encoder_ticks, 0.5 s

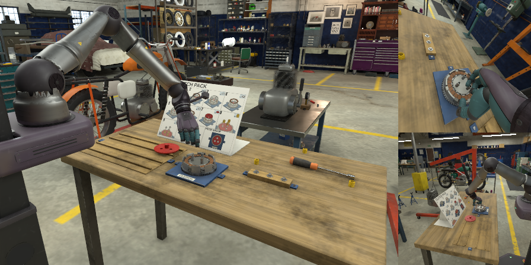R joints -20 63 -34 88 -7 53 134, 512 -155 75, 8 -13 -99, -63 -78 5, 19, tips 17 23 107, 17 71 107, 7 43 74, -9 40 66, -21 39 60. Torso joints 797. Base. Camera -245 -780 489, 73 59 -34, 63 -78 0
1821,2766,1656,3052,1970,2653,3570,19,17,23,107,17,71,107,7,43,74,-9,40,66,-21,39,60,797,0,0,2048

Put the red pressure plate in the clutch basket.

1815,2737,1646,3061,1964,2672,3557,19,16,23,107,17,71,107,7,43,74,-9,40,66,-21,39,60,797,0,0,2048
